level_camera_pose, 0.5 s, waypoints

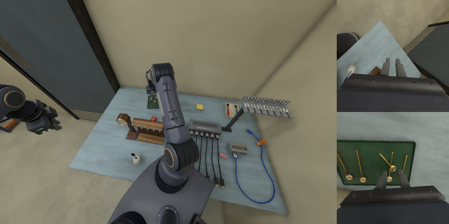R -116 694 675, -1 100 2, -99 0 -15, 31. L -475 417 242, -20 96 19, -55 -28 79, 16. Base. Head -53 53. Camera 741, 0 80 60, 100 0 0
R471673419499600502401500485031 L381604311480596519445472579016 B500500500 E500500

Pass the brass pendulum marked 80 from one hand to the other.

R474674413533594488420521444014
